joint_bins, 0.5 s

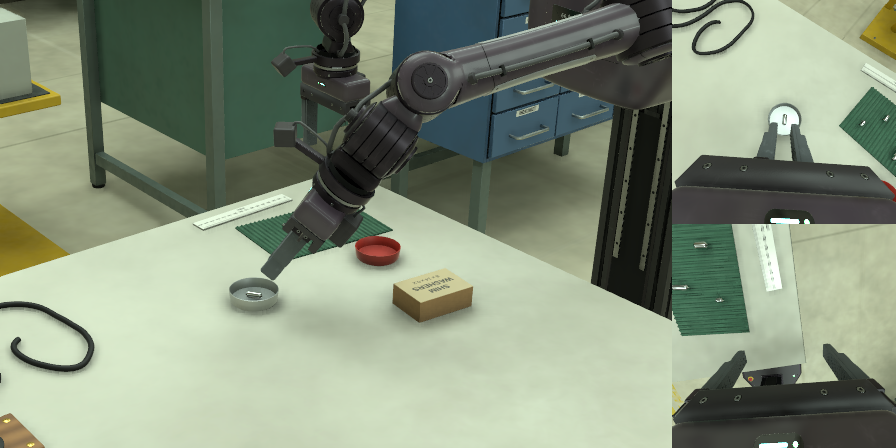R joints 115 33 -117 101 -74 18 156, 489 -151 56, 0 0 -100, 0 -100 0, 110. L joints 99 15 -124 43 -33 36 90, 765 110 57, 36 -45 -82, -78 -63 0, 18. Torso joints 662. Camera 1421 1093 670, -54 -72 -43, -80 59 2

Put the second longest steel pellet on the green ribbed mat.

128 128 128 128 128 128 128 255 122 121 127 117 130 130 128 42 128
